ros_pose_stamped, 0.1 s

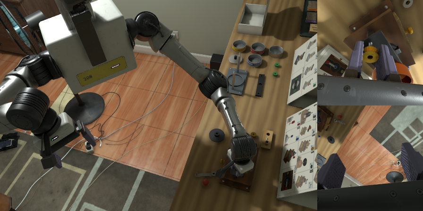R 522 -168 587, 18 19 -96, 4 -98 -18, 94. L 621 317 151, 0 0 -100, -100 2 0, 24. Camera 981 -41 1202, -60 17 -78, 42 90 -14
right_pose: {position: {x: 0.5215, y: -0.1684, z: 0.5872}, orientation: {x: -0.991, y: -0.010, z: -0.094, w: 0.094}}
right_gripper: {position: 0.0940}
left_pose: {position: {x: 0.6210, y: 0.3173, z: 0.1511}, orientation: {x: 0.701, y: -0.713, z: 0.001, w: 0.001}}
left_gripper: {position: 0.0240}

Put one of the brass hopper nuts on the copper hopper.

right_pose: {position: {x: 0.5216, y: -0.1683, z: 0.5872}, orientation: {x: -0.991, y: -0.011, z: -0.094, w: 0.094}}
left_pose: {position: {x: 0.6210, y: 0.3173, z: 0.1490}, orientation: {x: 0.701, y: -0.713, z: 0.001, w: 0.001}}
left_gripper: {position: 0.0000}
